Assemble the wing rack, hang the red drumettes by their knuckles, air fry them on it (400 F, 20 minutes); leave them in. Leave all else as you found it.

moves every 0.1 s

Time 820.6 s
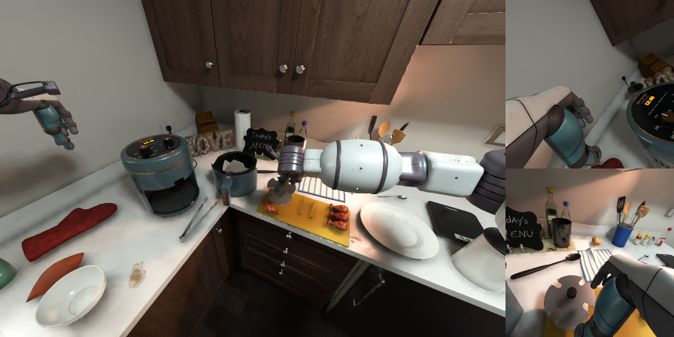C536 R537625386473593526579505562051t522509653i522606655m509555593e632556306 L363556365488597521550525417049t522477653i530407654m506407654e331508227 E500536

R508505453521478518500t500511500i500489500e565519426
R507510458519481517500t499510500i500489500e553519429
R507521464516484514500t499510500i500489500e539520438
R504533477510489510500t499509500i500495500e521521460
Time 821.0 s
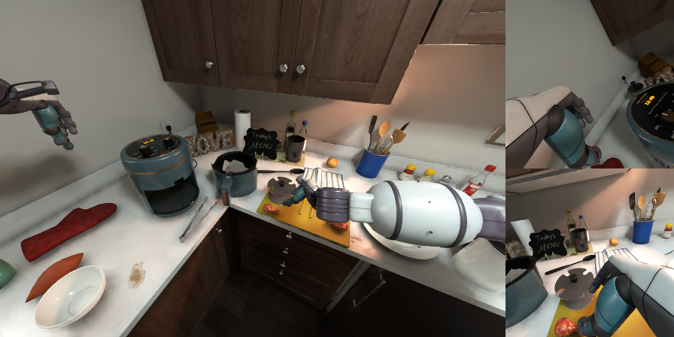C536 R538628369447576538559501581031t521521653i522592655m509555593e653563279 L363556365488597521550524417049t522477653i530407654m506407654e331509227 E500536

R502542490505494505500t500508500i500495500e506521482
R500542499t501501499i501495499m500500499e498519497
R499532502t501498500i500499500m500499500e496515501
R500518501t500501500i500499500m500499500e497508501
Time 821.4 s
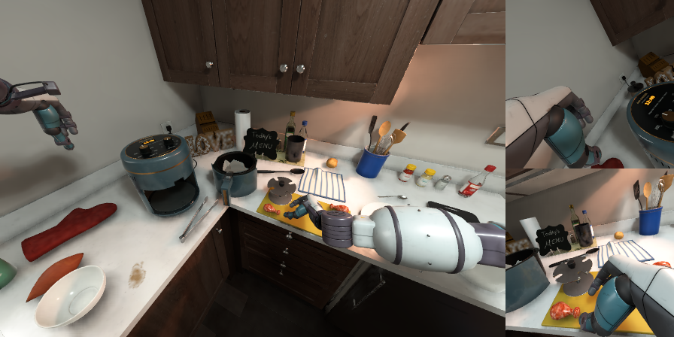C536 R538643366442572538555500584024t522526653i523587654m509554593e654571275 L363556365487597521550524417049t522477653i530407654m506407654e332508226 E500536

Rt500505500i500496500
Rt500500501i500501500m500501500
Rt500501500i500500501m500501500
Rt500501500i500501500
